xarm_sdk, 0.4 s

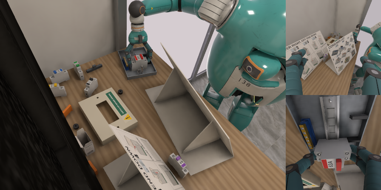R 77 -505 54, 27 20 -94, -62 78 -1, 74, tips 0 -46 145, 12 44 146, -12 44 146. L 452 118 413, -9 -91 -40, -100 10 0, 126, tips 0 75 145, 12 -74 147, -12 -74 147. Base. Camera 797 -256 739, -60 -17 -78, -36 93 7
right.set_servo_cartesian([77.0, -504.7, 53.9, -179.2, 19.8, -141.0])
right.set_gripper_position(496)
right.move_thumb(0.0, -46.5, 145.1)
right.move_index(11.5, 44.1, 146.5)
right.move_middle(-11.5, 44.2, 146.2)
left.set_servo_cartesian([451.7, 117.7, 412.7, 179.6, -66.7, -95.3])
left.set_gripper_position(850)
left.move_thumb(0.0, 75.1, 145.4)
left.move_index(11.5, -74.1, 146.5)
left.move_middle(-11.5, -74.1, 146.5)
base.move(0.0, 0.0, 0.0)

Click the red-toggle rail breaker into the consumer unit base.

right.set_servo_cartesian([77.1, -506.0, 37.3, -179.2, 19.7, -141.1])
right.set_gripper_position(396)
right.move_thumb(0.0, -15.8, 139.5)
right.move_index(11.5, 17.8, 142.6)
right.move_middle(-11.5, 20.0, 142.6)
left.set_servo_cartesian([452.3, 116.7, 412.3, 179.4, -66.7, -95.1])
base.move(0.1, 0.0, 0.0)
